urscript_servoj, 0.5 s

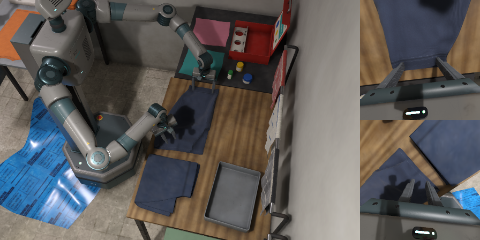R joints 59 41 -66 106 61 -90 108, 623 -216 899, 19 5 -98, -75 -64 -17, 38. L joints 79 25 -104 65 89 -69 -49, 726 210 819, 0 -1 -100, -100 0 0, 108. Torso joints 764. Base. Camera 899 -1053 2436, -14 53 -84, 98 22 -2
servoj([1.0381, 0.7180, -1.1549, 1.8576, 1.0663, -1.5791, 1.8839]) # right
rq_move(180) # right
servoj([1.3871, 0.4431, -1.8073, 1.1375, 1.5514, -1.2106, -0.8523]) # left
rq_move(39) # left
set_torso([0.764])
set_base([0.000, 0.000, 0.0000])

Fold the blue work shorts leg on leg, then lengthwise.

servoj([1.1565, 0.5379, -1.2467, 1.4921, 1.0767, -1.5981, 1.4815]) # right
rq_move(175) # right
servoj([1.3842, 0.4424, -1.8078, 1.1358, 1.5506, -1.2078, -0.8525]) # left
set_base([0.000, 0.000, 0.0001])
